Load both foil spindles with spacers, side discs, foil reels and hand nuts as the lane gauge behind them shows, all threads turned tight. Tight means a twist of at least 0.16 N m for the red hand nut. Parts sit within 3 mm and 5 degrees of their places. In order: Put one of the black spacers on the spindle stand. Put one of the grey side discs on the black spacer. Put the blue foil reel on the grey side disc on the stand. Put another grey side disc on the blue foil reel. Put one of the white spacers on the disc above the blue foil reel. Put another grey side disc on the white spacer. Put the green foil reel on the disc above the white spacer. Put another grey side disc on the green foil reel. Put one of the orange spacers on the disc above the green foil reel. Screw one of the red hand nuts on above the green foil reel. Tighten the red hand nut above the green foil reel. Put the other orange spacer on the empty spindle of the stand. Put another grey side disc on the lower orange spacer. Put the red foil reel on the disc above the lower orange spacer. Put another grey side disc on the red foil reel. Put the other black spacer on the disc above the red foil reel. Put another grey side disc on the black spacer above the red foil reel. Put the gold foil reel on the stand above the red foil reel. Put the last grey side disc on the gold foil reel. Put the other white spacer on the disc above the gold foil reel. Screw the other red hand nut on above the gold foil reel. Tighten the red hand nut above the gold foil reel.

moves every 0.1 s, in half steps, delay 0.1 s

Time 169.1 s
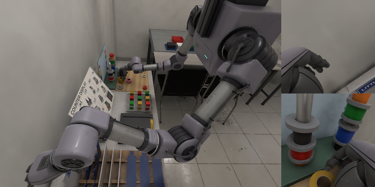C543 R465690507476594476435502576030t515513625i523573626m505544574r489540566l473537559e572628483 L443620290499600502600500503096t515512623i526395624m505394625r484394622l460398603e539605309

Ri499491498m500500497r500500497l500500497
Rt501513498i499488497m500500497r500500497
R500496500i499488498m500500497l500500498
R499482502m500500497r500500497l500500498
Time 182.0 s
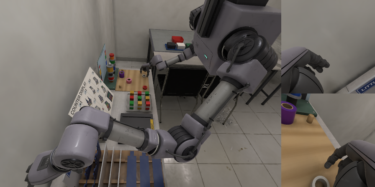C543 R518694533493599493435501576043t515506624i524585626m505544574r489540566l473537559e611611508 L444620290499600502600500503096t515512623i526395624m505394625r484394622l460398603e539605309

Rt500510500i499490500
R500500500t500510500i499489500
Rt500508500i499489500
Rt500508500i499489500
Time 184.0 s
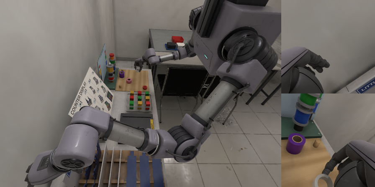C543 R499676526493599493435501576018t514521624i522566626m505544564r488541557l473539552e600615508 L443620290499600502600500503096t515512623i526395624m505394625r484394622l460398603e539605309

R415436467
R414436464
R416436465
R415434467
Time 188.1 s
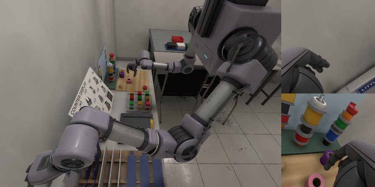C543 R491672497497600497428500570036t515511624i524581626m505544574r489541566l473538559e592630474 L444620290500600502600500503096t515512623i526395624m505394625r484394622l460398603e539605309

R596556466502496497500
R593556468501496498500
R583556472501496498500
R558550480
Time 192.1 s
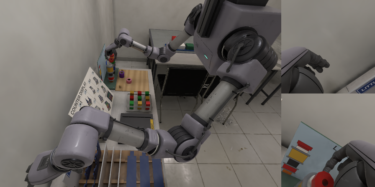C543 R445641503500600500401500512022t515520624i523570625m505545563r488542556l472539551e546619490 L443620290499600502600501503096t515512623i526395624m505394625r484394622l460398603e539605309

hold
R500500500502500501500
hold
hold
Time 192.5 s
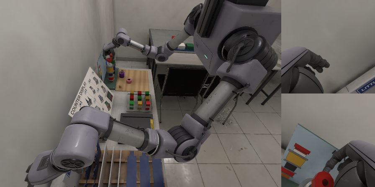C543 R442642503499600500400499509022t515520624i523570625m505545563r488542556l472539551e543617490 L443620290499600502600500503096t515512623i526395624m505394625r484394622l460398603e539605309

R501504498
R501510498
R503512499
R502512501
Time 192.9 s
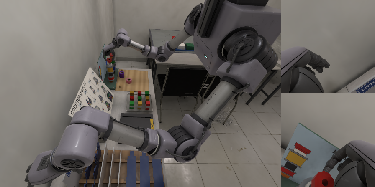C543 R442643503499600500400499509022t515520624i523570625m505545563r488542556l472539551e544618490 L443620290499600502600500503096t515512623i526395624m505394625r484394622l460398603e539605309

R500510500
R498508499
hold
hold
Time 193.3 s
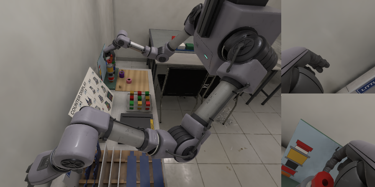C543 R443645503499600500400499509022t515520624i523570625m505545563r488542556l472539551e544618489 L443620290499600502600500503096t515512623i526395624m505394625r484394622l460398603e539605309

hold
R500504500
R500508500500508500500
R502508501500546500500
R503504499498588499500
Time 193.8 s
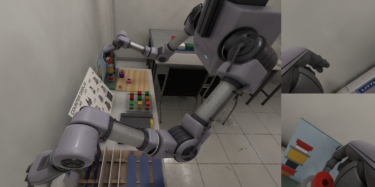C543 R442646503499600500401499511022t515520624i523570625m505545563r488542556l472539551e544619488 L443620290499600502600500503096t515512623i526395624m505394625r484394622l460398603e539605309

R503500499500610500500
R503500499500616500500
R502500497501616498500
R502500497501620498500
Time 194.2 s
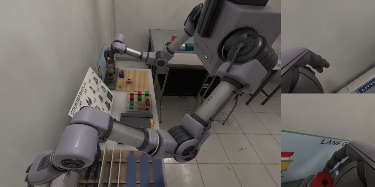C543 R443646503499600499431500572022t514520624i523570625m505545563r488542556l472539551e539620473 L444620290499600502600500503096t515512623i526395624m505394625r484394622l460398603e539605309

R502500497503618499500
R502500497503610499500
R501500498501572498500
R500500500501528498500
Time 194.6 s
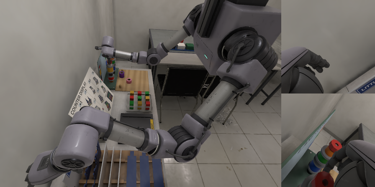C543 R444646503499600500507500600022t514520624i523570625m505545563r488542556l472539551e523609464 L444620290499600502600500503096t515512623i526395624m505394625r484394622l460398603e539605309

R500500500t505513498r500501499l500501500
hold
Rt503510498i499491498
R498500496t501503500i500497500r500499501
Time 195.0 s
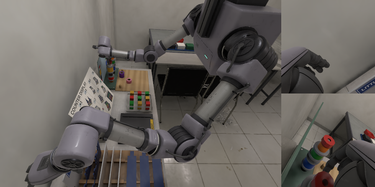C543 R444646502500600501519499598022t514520624i523570625m505545563r488543556l472540551e519606464 L444620290499600502600500503096t515512623i526395624m505394625r484394622l460398603e539605309

R498500492500498500500t499500500i500501500l500499500
R513502486500484500500t499499500
R531502479500470500500
R545504466500462500500t500498500i500498499
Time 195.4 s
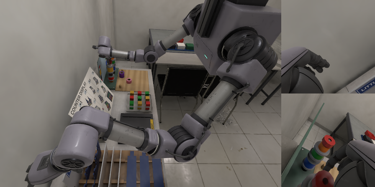C543 R444646501500600501515499599025t514520624i523575626m505545563r488542556l472539551e521608463 L443620290499600502600501503096t515512623i526395624m505394625r484394622l460398603e539605309

R543504453498460499500t500496500i500497499
R521504448498458499500t501493500i500499499m500499503r500499503l500499502
R500502449500458500500t501491500i500503500m500499507r500499505l500499504
R475500463499458502500t501493500i501506500m500498507r500499505l500499506
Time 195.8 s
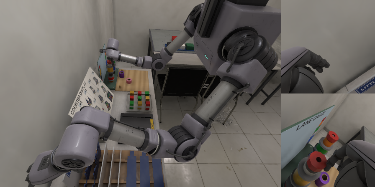C543 R452647494500600501488499599030t514516624i523578625m505544563r488542557l473539551e534618459 L444621290500600502600500503096t515512623i526395624m505394625r484394622l460398603e539605309

R462500482500458500500i501509500m500500506r500499505l500499505
R458500508500458500500i501510500m500500505r500499505l500499504
R466500531500460500500i501511500
R481500552500458500500i501510500
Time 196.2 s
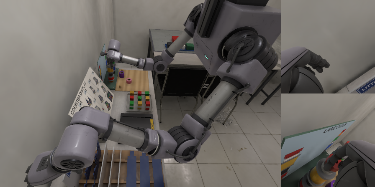C543 R446647489500600501459499591037t515509624i523579625m505543572r489540564l473537558e535619457 L443620289499600502600500503096t515512623i526395624m505394625r484394622l460398603e539605308

R500500563500458500500i501508500l500500501
R524502558498460499500i500501500
R540502546499460502500i500497500
R550500529499460502500i499495500
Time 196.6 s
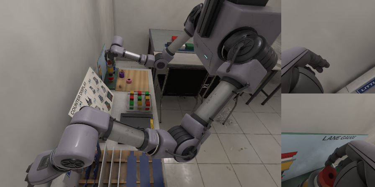C543 R446647500500600500435500576042t515509624i524589625m505543574r489540566l473537559e540621470 L443620290499600502600500503096t515512623i526395624m505394625r484394622l460398603e539605309

R553500512500460500500
R544500488500460500500i499494500
R532502472500460500500i499492500
R510502459497460501500i499491501
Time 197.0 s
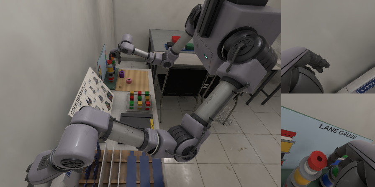C543 R456647504499600501416499554042t515509624i524590625m505543574r489540566l473537560e554625481 L443620290500600503600500503096t515512623i526395624m505394625r484394622l460398603e539605309

R486502453496458500500i499495501
R464502470498458499500i500503501
R455502494500460500500i500506500
R452500518500466500500i501507500
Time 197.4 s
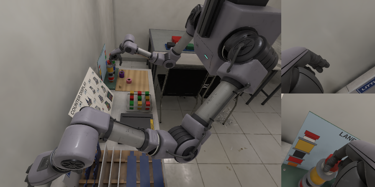C543 R455647496499600500404499528036t515509624i523576626m505543574r489540566l473537560e555625482 L444620289500600502600500503096t515512623i526395624m505394625r484394622l460398603e539605308

R457500538500476500500i501509500
R473498554500488500500i501509500
R497498561i500505500
R524502551
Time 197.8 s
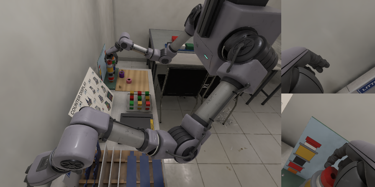C543 R447647502499600500400499508041t515509624i524587626m505543574r489540566l473537560e549620490 L443620289499600502600501503096t515512623i526395624m505394625r484394622l460398603e539605308

R542504531i499497500
R549502503500500500500i499494500
R548502477i499490500
R527504449i499488500
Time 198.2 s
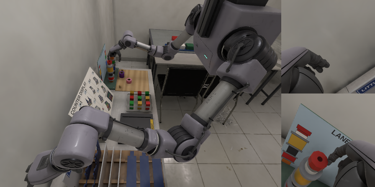C543 R454647510499600501400499509045t515509624i525594625m505543574r489540566l473537560e557619499 L443620290499600503600501503096t515512623i526395624m505394625r484394622l460398603e539605309

R503506430i499490500
R474506441
R454502468i500506501
R447500499i501509501
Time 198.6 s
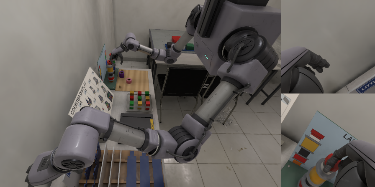C543 R456648499499600500400499509035t515509624i523574625m505543574r489540566l473537560e558623492 L444620289500600502600500503096t515512623i526395624m505394625r484394622l460398603e539605308

R450500526i501512501
R469500549i501511500
R494500561i500507500
R524502551i500501500
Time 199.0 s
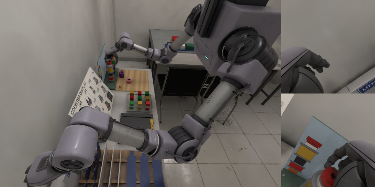C543 R447647502499600499400499508041t515509624i524587626m505543574r489540566l473537560e550620490 L443620289499600502600501503096t515512623i526395624m505394625r484394622l460398603e539605308

R543502530i500498500
R548502500i499495500
R546502476i499491500
R529502450i499487501
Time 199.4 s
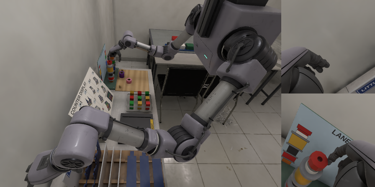C543 R454647510499600501400499509045t515509624i525595625m505543574r489540566l473537560e557619499 L443620290499600503600500503096t515512623i526395624m505394625r484394622l460398603e539605309

R503504430i499489500
R473506438i500499500
R452502467i500505500
R447500499i501508501
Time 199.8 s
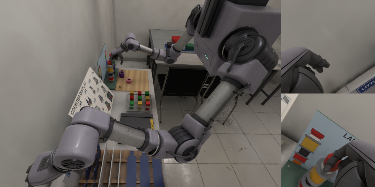C543 R456648499499600500400499509035t515509624i523575625m505543574r489540566l473537560e558623492 L444620289500600502600500503096t515512623i526395624m505394625r484394622l460398603e539605308

R450500526i501511501
R469498549i501511500
R494498561i500507500
R524500551
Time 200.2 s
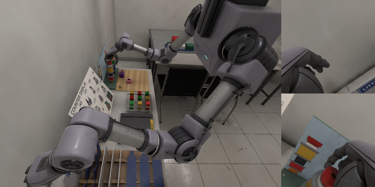C543 R447648502499600499400499508041t515509624i524587626m505543574r489540566l473537560e550620490 L443620289499600502600501503096t515512623i526395624m505394625r484394622l460398603e539605308

R542504531
R549502503i499495500
R546502476i499492500
R527504449i499489501
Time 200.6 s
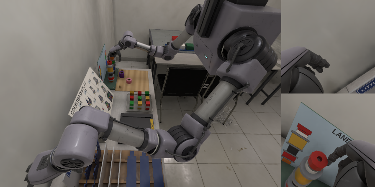C543 R454648510499600501400499509044t515509624i525594625m505543574r489540566l473537560e557619499 L443620290499600503600500503096t515512623i526395624m505394625r484394622l460398603e539605309

R503504430i499490500
R473504438
R454502464i500506500
R456500488i501509501
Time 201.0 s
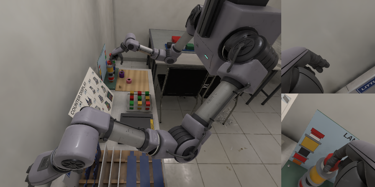C543 R456648499499600500400499509035t515509624i523575625m505543574r489540566l473537560e558623492 L444620289500600502600500503096t515512623i526395624m505394625r484394622l460398603e539605308

R461500503501500498500i501511501
R459498511i501509500
R452498514i501508500
R462498522i500503500
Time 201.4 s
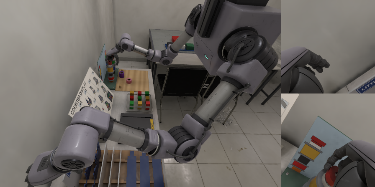C543 R448648498500600500400500508039t515509624i524584626m505543574r489540566l473537560e550622487 L444620289500600502600500503096t515512623i526395624m505394625r484394622l460398603e539605309

R479500527i500499500
R493498524i500497500
hold
hold
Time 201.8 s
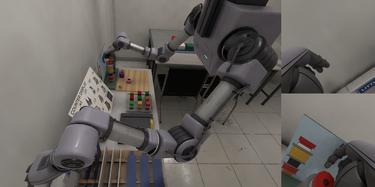C543 R443648503500600500400500509040t515509624i524586626m505543574r489540566l473537560e545619489 L443620290499600502600500503096t515512623i526395624m505394625r484394622l460398603e539605309

hold
R512500500
R522500501
R525502512
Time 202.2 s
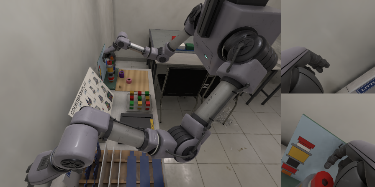C543 R443648503499600500400499509040t515509624i524584626m505543574r489540566l473537560e545619489 L443620290499600502600500503096t515512623i526395624m505394625r484394622l460398603e539605309

R523502525
R532502533
R545502526
R554502503i499494500
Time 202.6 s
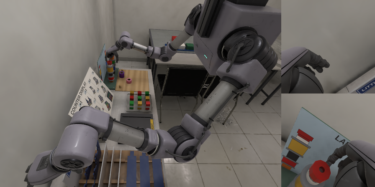C543 R448648507499600500400499509042t515509624i524589625m505543574r489540566l473537560e551619495 L443620290499600502600501503096t515512623i526395624m505394625r484394622l460398603e539605309

R549504475i499490500
R531504451i498484501
R511504433i497473502
R489504424i496466502
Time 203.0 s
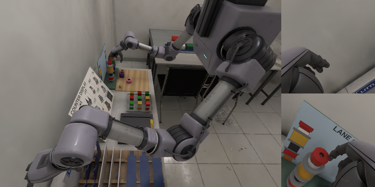C543 R456648509500600502401499512051t515509624i526607622m505543574r489540566l473537560e559621497 L443621291499600503600501503096t515512623i526395624m505394625r484394622l460398603e538605309

R471506423i496461502
R467508430i496459500
R476510461i496455499
R473504514i497474496
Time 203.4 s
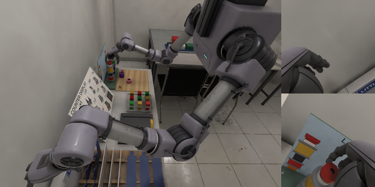C543 R449648497500600500401500513039t515509624i524584625m505543574r489540566l473537560e552622486 L443620289499600502600501503096t515512623i526395624m505394625r484394622l460398603e539605309

R454496524i501508502
R462494529i502520503
R480492539i502526504
R495498525i501516501
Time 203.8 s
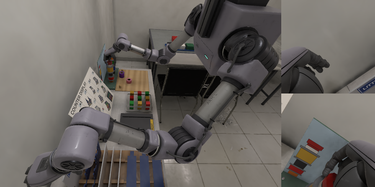C543 R443649500500600500400500509033t515509624i523571625m505543574r489540566l473537560e545620487 L443620289499600502600501503096t515512623i526395624m505394625r484394622l460398603e539605308

Ri500506500
Ri500500499
Ri500498500
R500500500500502500500t500503500
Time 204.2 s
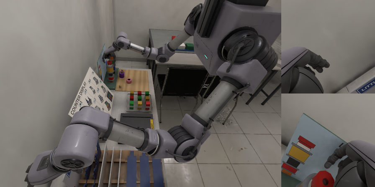C543 R443648503500600500400500509040t515509624i524585625m505543574r489540566l473537560e545619489 L443620290499600502600500503096t515512623i526395624m505394625r484394622l460398603e539605309

R500498500500508500500t500507500i499496500
R500494500500512500500t500509500i499492500
R501496498500508500500t500510500i499490500
R500500500500504500500t500508500i499489500
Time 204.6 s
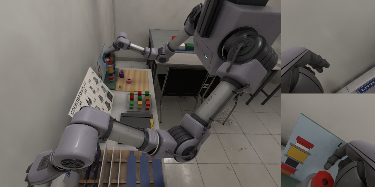C543 R443648503500600500401500513032t515515624i524580625m505543574r489540566l473537560e545619488 L443620290499600502600500503096t515512623i526395624m505394625r484394622l460398603e539605309

Rt500508500i499489500
Rt500495500i499489500
Rt501502499i500496499
Rt501513497i499489496m500500498r500500498l500501498
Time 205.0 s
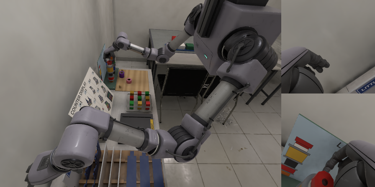C543 R443648503499600500401500515023t514519625i523571626m505543574r489540566l473537560e545619487 L443620290499600502600500503096t515512623i526395624m505394625r484394622l460398603e539605309

Rt502524494i498482493m500500497r500500497l500500497
R501500498500508500500t502524494i498479493m500500497
R500500500500546500500t503524494i498477492m500500497r500500497l500500498
R503500499500580500500m500500497r500500497l500500498
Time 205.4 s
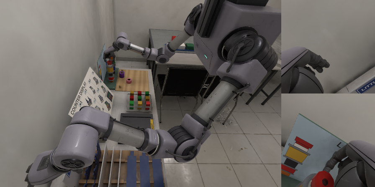C543 R443648503500600500402500517020t514521624i523570625m505543571r489540563l473537557e545619487 L444620290500600502600500503096t515512623i526395624m505394625r484394622l460398603e539605309

R503498499502564501500m500500497l500500498
R500498500502526501500m500500497r500500497l500500498
hold
Rt506523494m500500497r500501497l500501498
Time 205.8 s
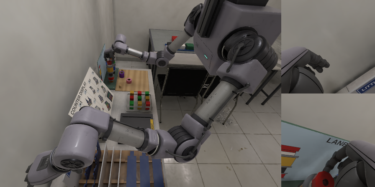C543 R443648503499600500416499554020t512521624i523570625m505543567r489540560l473537555e542621478 L443620290499600502600500503096t515512623i526395624m505394625r484394622l460398603e539605309

hold
hold
Rm500501498r500501499l500501498
R501498503
